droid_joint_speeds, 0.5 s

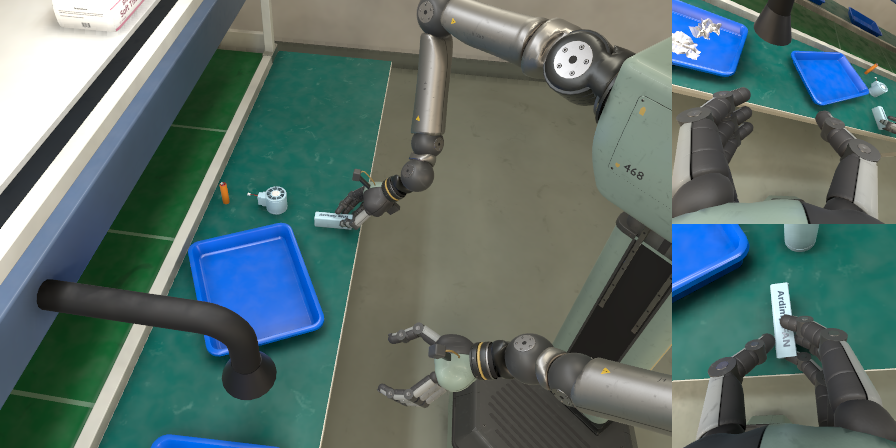R joints 37 89 -109 115 25 -54 -156, 331 -573 38, 49 -49 -72, -71 -71 0, 22, tips 0 -20 145, 23 5 146, 0 20 147, -23 5 146. L joints 90 20 -129 106 8 -32 -155, 564 -116 194, 54 -67 -50, -65 -72 26, 75, tips 0 47 145, 23 -46 147, 0 -46 147, -23 -46 147. Torso joints 780. Camera 940 223 1081, -40 -55 -73, -81 58 1

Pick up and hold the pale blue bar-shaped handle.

[0.10, 0.14, 0.12, 0.15, -0.45, 0.00, 0.37, 0.97, 0.000, 0.023, -0.014, 0.000, -0.015, -0.008, 0.000, -0.015, -0.007, 0.000, -0.015, -0.008, -0.01, 0.00, 0.00, -0.01, 0.00, 0.00, 0.00, 0.40, 0.000, 0.000, 0.000, 0.000, 0.000, 0.000, 0.000, 0.000, 0.000, 0.000, 0.000, 0.000, 0.000]
